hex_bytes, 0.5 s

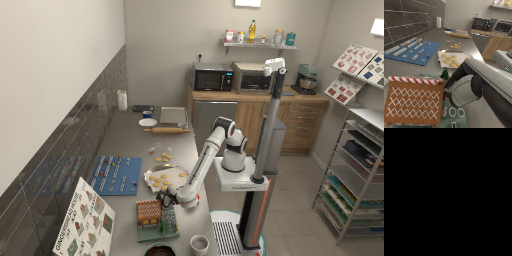R -96 1031 1038, -45 89 6, 4 -5 100, 0, tips 22 51 176, 23 80 178, 9 64 89, -15 61 79, -31 60 72. Base. Camera 1100, 3 46 89, 100 -6 0

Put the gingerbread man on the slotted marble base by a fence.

800800800800800800F9F8017E48037FA82C8018017F485080B7CC83F7FE7E182D800800800
